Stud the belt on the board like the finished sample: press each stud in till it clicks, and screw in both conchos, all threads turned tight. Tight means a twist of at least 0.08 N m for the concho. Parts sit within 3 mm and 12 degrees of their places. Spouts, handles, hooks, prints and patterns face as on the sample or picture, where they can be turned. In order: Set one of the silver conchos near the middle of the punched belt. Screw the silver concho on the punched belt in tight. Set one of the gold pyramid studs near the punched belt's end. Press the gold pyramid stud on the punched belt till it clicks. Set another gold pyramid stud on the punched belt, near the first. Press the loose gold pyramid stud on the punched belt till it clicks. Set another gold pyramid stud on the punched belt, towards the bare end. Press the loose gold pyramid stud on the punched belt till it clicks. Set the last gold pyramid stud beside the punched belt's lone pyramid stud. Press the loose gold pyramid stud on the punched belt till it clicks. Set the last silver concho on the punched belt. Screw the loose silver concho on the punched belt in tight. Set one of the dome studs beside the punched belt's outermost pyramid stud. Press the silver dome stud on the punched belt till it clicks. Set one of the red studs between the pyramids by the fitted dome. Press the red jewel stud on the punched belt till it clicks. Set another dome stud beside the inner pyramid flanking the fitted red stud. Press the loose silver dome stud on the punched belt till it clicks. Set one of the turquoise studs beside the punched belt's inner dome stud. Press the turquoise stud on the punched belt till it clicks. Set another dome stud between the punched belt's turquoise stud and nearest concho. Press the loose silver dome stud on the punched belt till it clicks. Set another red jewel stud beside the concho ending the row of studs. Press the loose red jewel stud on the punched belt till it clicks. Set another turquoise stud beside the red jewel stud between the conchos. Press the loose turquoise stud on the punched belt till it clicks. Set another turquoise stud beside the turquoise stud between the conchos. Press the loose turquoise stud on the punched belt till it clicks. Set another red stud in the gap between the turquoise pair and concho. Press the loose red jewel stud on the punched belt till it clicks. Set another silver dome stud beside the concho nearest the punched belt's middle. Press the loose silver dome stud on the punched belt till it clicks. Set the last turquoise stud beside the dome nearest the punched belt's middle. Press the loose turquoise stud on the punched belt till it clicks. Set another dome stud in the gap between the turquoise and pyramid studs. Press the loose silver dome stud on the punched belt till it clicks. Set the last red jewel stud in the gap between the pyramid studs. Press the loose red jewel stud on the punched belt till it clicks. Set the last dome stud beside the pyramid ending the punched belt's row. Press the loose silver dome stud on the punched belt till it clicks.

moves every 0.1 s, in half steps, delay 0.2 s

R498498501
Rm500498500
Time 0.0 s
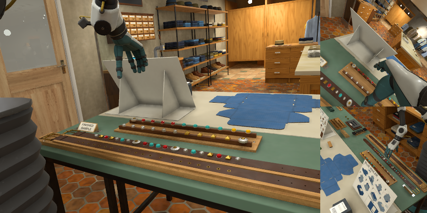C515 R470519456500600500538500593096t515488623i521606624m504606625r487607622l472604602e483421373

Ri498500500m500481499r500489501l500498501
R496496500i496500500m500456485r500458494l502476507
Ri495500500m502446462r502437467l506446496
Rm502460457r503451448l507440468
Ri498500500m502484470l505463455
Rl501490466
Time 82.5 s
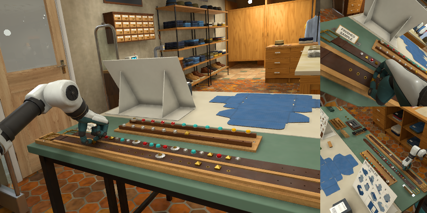C515 R435574438490600501557505582003t518534606i519558608m507545562r490543556l478542551e385545352

R499502503
R498504501
R498504501
hold
R498500501
hold
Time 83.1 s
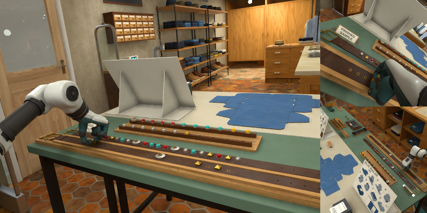C515 R435575438490600501557505582003t518534606i519558608m507545562r490543556l478542551e384545352

hold
Rt500502499i500497498
R498498501t500500499i500499500
Rt500498500i500502500
Rt500495501i500505500
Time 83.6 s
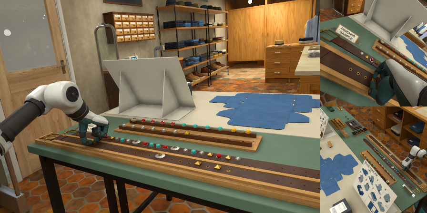C515 R435575438490600501557505582003t518534606i518558608m507545562r490543556l478542551e384545352

Rt500495501i499507500m500500501r500500501l500500501
Rt500498500m500499505r500500503l500500503
Rm500498507r500499503l500499503
Rm500498508r500498506l501498505
R498492501m500500506r500499504l501498504
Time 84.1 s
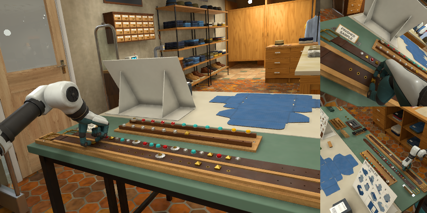C515 R435575438490600501557505582011t517529607i518564608m507545564r490543557l478542552e384545352

R498484501m500500504r500500504l500500503
R498478501t500505500i501495500m500500503r500499504l500500503
R501482502500502496500
R502488504498504492500i501494500
R499492503498506490500i500495500
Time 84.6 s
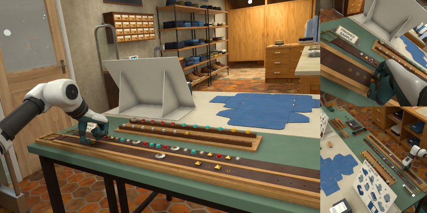C515 R435573438490600501557505582008t518530606i518564608m507543574r490541564l478540558e385544352

R497494504498506490500t500501500i500495500
R495498503499506489500t500502500i501494500
Rt500503500i501494499
R498500501500502496500t500503500
R500502500499500498500t500503500
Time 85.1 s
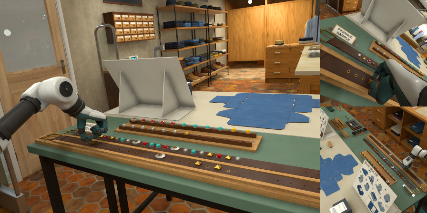C515 R436571438498600500560501580000t518535606i519555608m507543575r490540566l478539560e380547356

R498506501t500503500
R498508501t500504500
R498514501t500505500
R498518501t500502498i500497499m499500499
R496526500t501503497i501494497m500500498r500501498l501500498
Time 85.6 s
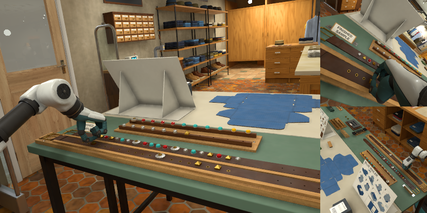C515 R436573438500600500561500579000t518539607i519552608m507543575r490540566l478539560e378547356

R497534499t502508495i503489493m500500497r500500497
R496542497t501506498i501492496m500500497r500500497l501500497
R494542496t501503501i501495499m500500497r500500497
R494542496i499496500r500501498
hold
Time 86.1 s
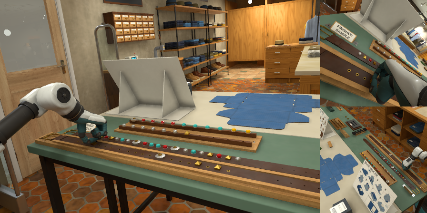C515 R436575438501600502561498579000t518540602i521551605m506543572r490540563l479540557e377547356

hold
Rr500500501
R497534495t502503502
R496508495t502502503i500498502m500500501l500500501
R496482495t502495505i499506503m500500502r500500502l500500502
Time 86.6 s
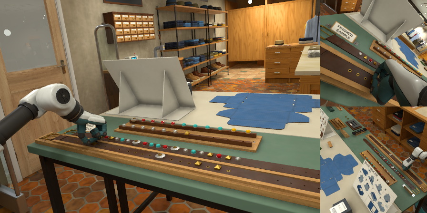C515 R436575439502600502561497580000t516540601i520552605m507543570r490541562l479540556e377547356

R496464495t501490505i498512502m500501503
R496454497t501490503m500500502r500500502l500500502
R496466500m500500502r499500502
R496482502t500498500
Rm499500501r500500501
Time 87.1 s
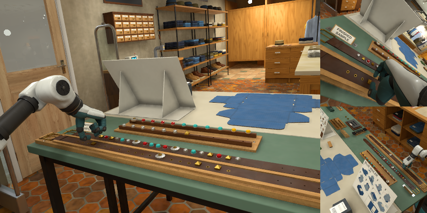C515 R435569438500600500561500579007t517531607i518563608m507543573r490541565l479539559e379547356

hold
Rm500500501
hold
hold
B500493500
B500481500
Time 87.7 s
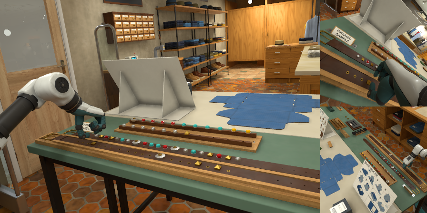C515 R435568438500600500561500579009t517530607i518564608m506543574r490541566l479539559e380547356

R502500499 B501470500
B501463500
B501463500
B500469500
B500483500
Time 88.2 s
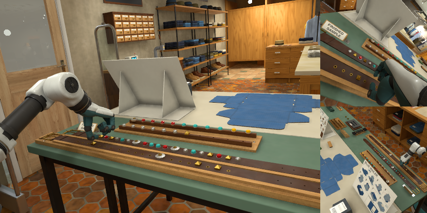C515 R446568432500600500561500579009t517530607i518564608m506543574r490541566l479539559e389547350

hold
hold
hold
hold
hold
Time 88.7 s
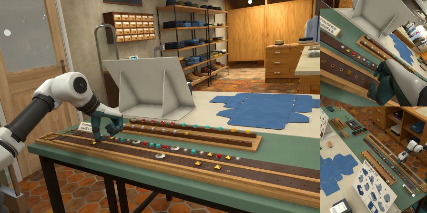C515 R450568429500600500561500579009t517530607i518564608m506543574r490541566l479539559e394547348

hold
hold
hold
hold
hold
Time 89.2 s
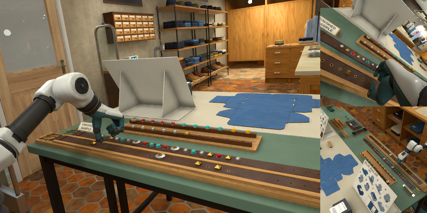C515 R452568428500600500561500579009t517530607i518564608m506543574r490541566l479539559e396547346

hold
R524498504500498500500
R551498509500496500500
R580496515500496500500
R594498517500496500500
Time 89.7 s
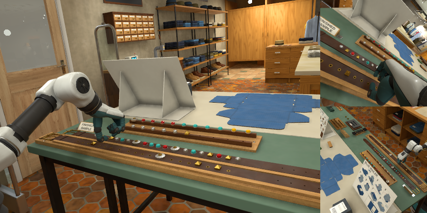C515 R454568429500600500560500580009t517530607i518564608m506543574r490541566l479539559e397546346

R604496519500496500500
R606496518500496500500
R604496519502496499500
R606496518501496497500
R606496518501496497500
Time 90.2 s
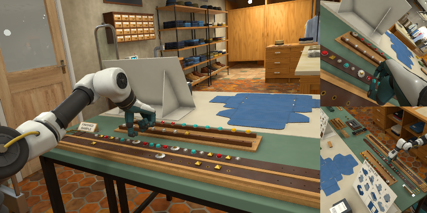C515 R478568433499600500557501582009t517530607i518564608m506543574r490541566l479539559e418538349

R603496517499496498500
R603500517499496498500
R603504517499494498500
R592510516
R570510513501496497500
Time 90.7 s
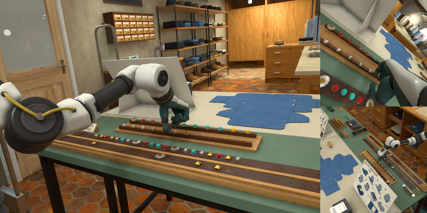C515 R505569437499600500554501584009t517530607i518564608m506543574r490541566l479539559e431530364

R539508508
hold
hold
hold
hold
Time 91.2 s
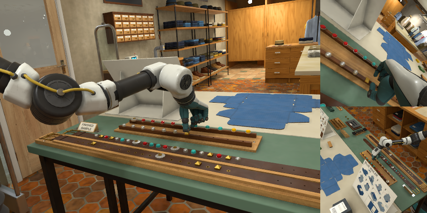C515 R518571440500600500552500585009t517530607i518564608m506543574r490541566l479539559e438521378

hold
R497494499
hold
R496494497
hold
hold
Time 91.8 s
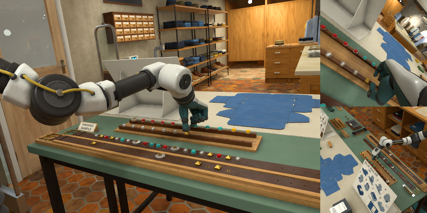C515 R518571440500600500552500585009t517530607i518564608m506543574r490541566l479539559e438521377

hold
R486504507
R477510511500498500500
R477514511
R488512503
R496510500
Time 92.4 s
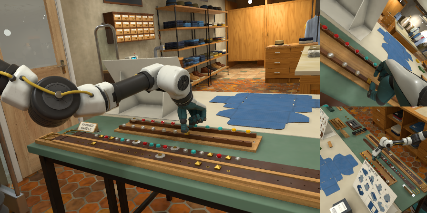C515 R516572441500600500552500586009t517530607i518564608m506543574r490541566l479539559e436522377

R497506499t500505500i500495500
R497500499
R496500500i500495500
R497498499t500502500i500495500
Rt500497500i500495500
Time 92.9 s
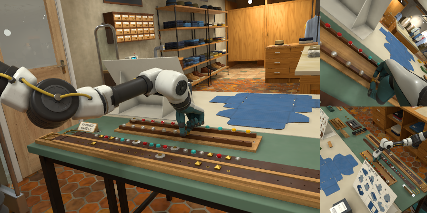C515 R515575441500600500551500586004t517533607i518561608m506543574r490541566l479539559e436523378

Rt500498499i500499499
Rt501502498i501498498m500500498r500500498l500500499
Ri501498498m500500497r500500497l500500497
R495494498t501504499i501496499m500500497
R495486498t500504499i501495498m500500497r500500497l501500498
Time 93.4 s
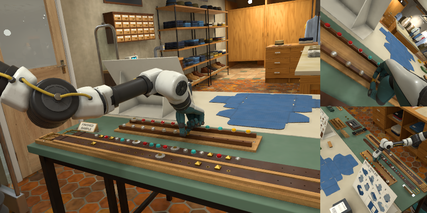C515 R515575441500600500551500586003t517532606i519557608m506543574r490541565l479539559e436523378

R496478500m500500497r500500497l501501498
R496468500i501494497m500500497l501501498
R488466499t500505497m500500497r500500497l500500498
R470472492501502502500i500495497m500500497l500500498
R449480486500502504500m500500497r500501497l500500498
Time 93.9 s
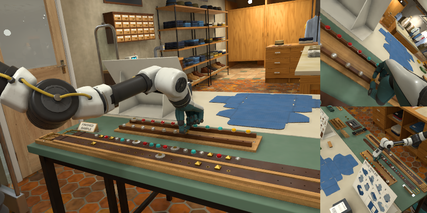C515 R514572441500600500551500586002t518533607i519557608m507543569r490540561l479540555e436523377

R424486481500502504500
R407490476500502504500m500501498l500501498
R394494473500502504500m500501498r499501499
R394496473500502504500
R395496475500502504500
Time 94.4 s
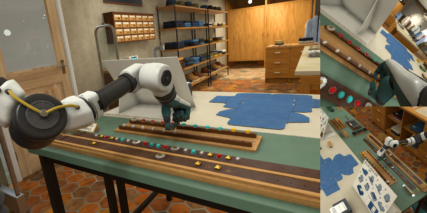C515 R501568438498600500553501585002t518533607i518557608m507544565r491541557l479541552e431530364

R397498474500504504500m500501499r500501499l500501500
R395496475500502504500
R398496476498502505500
R405496477498502505500
R418496481500502504500
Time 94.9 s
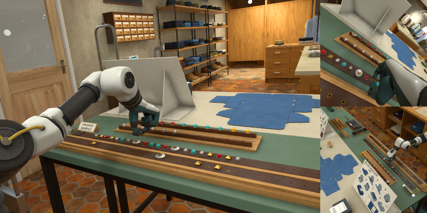C515 R476568431495600500555502584003t518533607i518557608m507545563r490543556l478542551e421536346

R449496491
R479496497499500503500
hold
hold
hold
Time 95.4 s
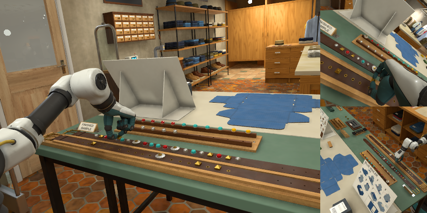C515 R459567427493600500556504583003t518533607i518557608m507545562r490543556l478542551e412539339

hold
hold
R499500503
R500500504
hold
hold
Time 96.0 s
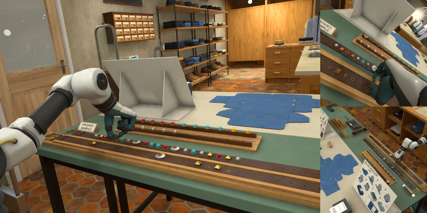C515 R460568427492600500556505583003t518533607i518557608m507545562r490543556l478542551e413539339

hold
B500504500
B500515500
B500530500
B501544499
B501554499
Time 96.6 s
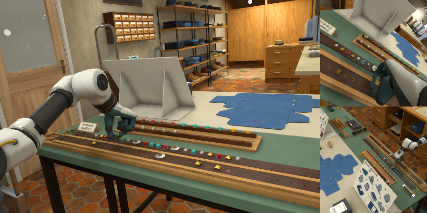C515 R459568428492600500556505583003t518533607i518557608m507545562r490543556l478542551e411539341

B501558499
B500553500
B500544500
B500530500
B500514499
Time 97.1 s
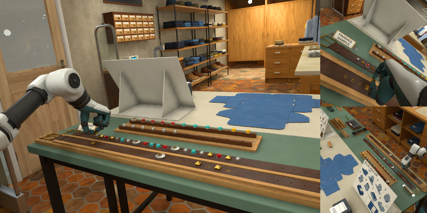C515 R435567443493600500556505583003t518533607i518557608m507545562r490543556l478542551e388540355

hold
hold
hold
hold
hold
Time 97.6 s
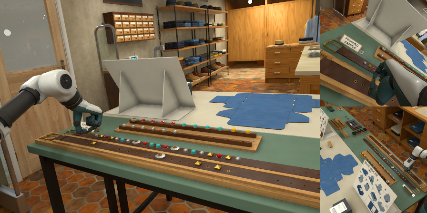C515 R430568445492600500556505583003t518533607i518557608m507545562r490543556l478542551e383539358

hold
hold
hold
hold
hold
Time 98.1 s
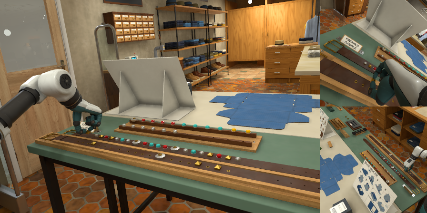C515 R429567446492600500556505583003t518533607i518557608m507545562r490543556l478542551e382539358

R489504496
R483510493
R481514489
R487510491
hold
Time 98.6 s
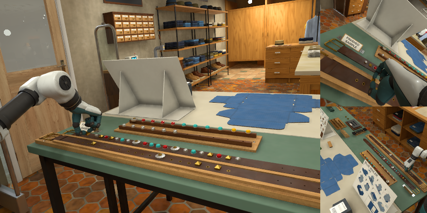C515 R428569445492600500556505583003t518533607i518557608m507545562r490543556l478542551e381539357

hold
R498498501
hold
hold
R486506509504500503500
R477514513506500508500
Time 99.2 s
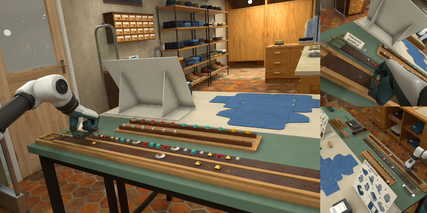C515 R427571443492600500556505583003t518533607i518557608m507545562r490543556l478542551e379539355

R479518512
R491512504504502503500
R498508501
R498506501500500500500
Rt499505496i501495498
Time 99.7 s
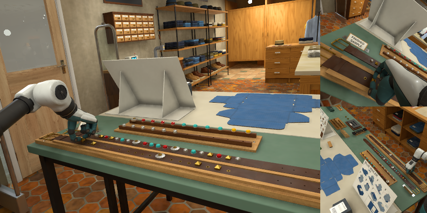C515 R424574445488599503556504583003t518533607i518557608m507545562r490543556l478542551e376541356

hold
R498498501
hold
hold
Rt500502499i500497499
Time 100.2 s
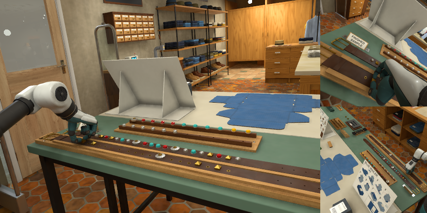C515 R424575445488599503556504583003t517534606i518558609m507545562r490543556l478542551e376541356

Rt500499500i500499500
Rt500498500i500502500
Rt500495501i500505500
R498498501t500496500i499508499m500499503r500499502l500499501
Ri499505499m500499506r500497503l501498505
R498498501t501500500r500498506l500499503
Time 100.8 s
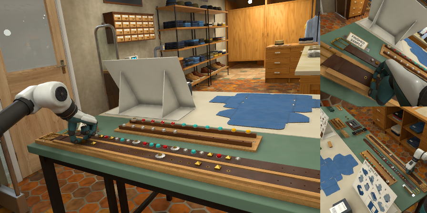C515 R424575445488599503556504583006t517531606i518560609m507545562r490543556l478542551e376541356

Rt501500500m500500506r500499504l501498505
R498492501m500500505r500500503l501499504
R498484501m500499505r500500502
R498480501499500498500t500505500i501495500r500500504l500500502
R501482502499502494500
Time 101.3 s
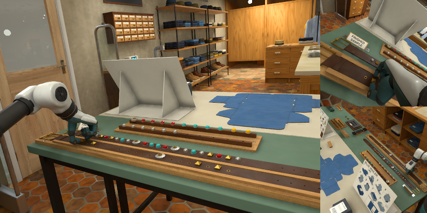C515 R424575445488599503556504583010t517529606i517565608m507544571r490540562l479539557e376541356

R504488503498504490500i501495500l500500501
R501492502496506486500i500495500
R497494504496506486500t500501500i500495500
R495496503497506488500t500502500i500495500
R496498502498504490500t500503500i501495500
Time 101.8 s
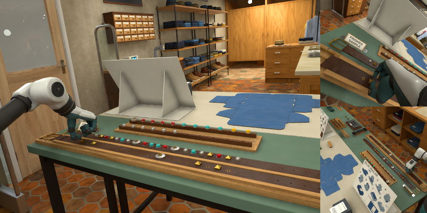C515 R425572445494600502558502581002t517534606i518559608m507543574r490540566l479539559e374542357

R498502501t500503500i501495499
Rt500503500
R499504503t500503500
R499508503t500504500
R498514501t500505500
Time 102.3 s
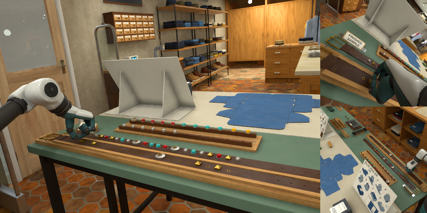C515 R424572445501600500561499580000t517538606i519551608m507543574r490540566l479539559e368545360

R497520499t500501499i500498499
R497526499t501504497i501495497m500500498r500500498l500500499
R497536499t501505498i501493497m500500497r500500497l500500497
R496542497t501503500i501496499
R496544495m500500498r500501498
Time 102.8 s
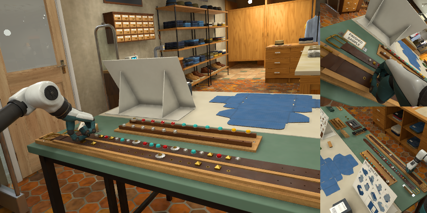C515 R424574445502600501560498580000t517540604i519552607m507543573r490540566l479539559e367545361

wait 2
Rt501503503
hold
R496534495t501503502
R496510495t501502503i499498502m500500501r500500501l501500501
R499482498t501495505i499505503m500500503r500500502l501500502
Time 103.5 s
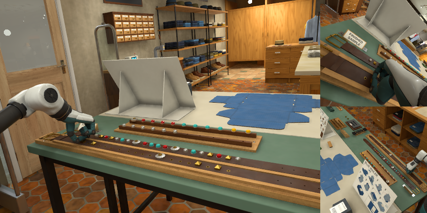C515 R424575445503600502560497580000t517540602i520552605m507543570r490541562l478539557e367546361

R511468510t500485505i498518502m500500504r500499503l500500502
R527462529500498500500t499484503i497518501r500500502l500500502
R546470549500496500500t499488502r500500502
R562478566500494500500t500495500r500500501
R571486575500494500500t500498499
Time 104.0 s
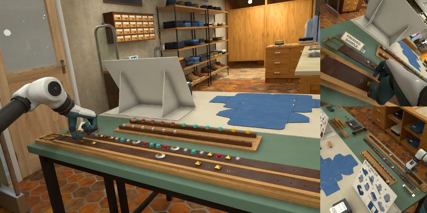C515 R427571447500600500560500580012t517528607i518567608m507543574r490540565l479539559e371545363

R574492576
R573496574499496498500
R573496574499496498500
R573496574502496499500
R572496572502496499500
